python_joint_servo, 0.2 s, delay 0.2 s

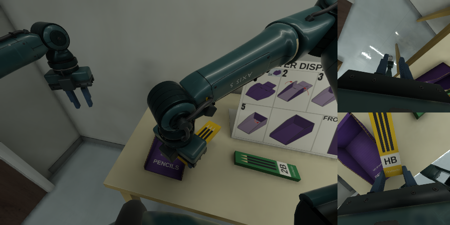R joints 118 25 -108 132 -80 83 -23, 309 -103 954, 14 -21 -97, -83 -56 0, 45. L joints 94 30 -81 72 90 -102 43, 558 185 999, 0 0 -100, 1 -100 0, 30. Torso joints 350. Base. Camera 112 -18 1287, 75 -17 -64, -22 -98 0
right.servo_j([2.058, 0.434, -1.888, 2.296, -1.397, 1.447, -0.401])
right.gripper.move(0.045)
left.servo_j([1.646, 0.525, -1.421, 1.256, 1.578, -1.772, 0.749])
left.gripper.move(0.030)
torso.move(0.350)
base.move(0.000, 0.000, 0.000)

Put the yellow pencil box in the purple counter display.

right.servo_j([2.025, 0.372, -1.856, 2.262, -1.492, 1.396, -0.775])
right.gripper.move(0.038)
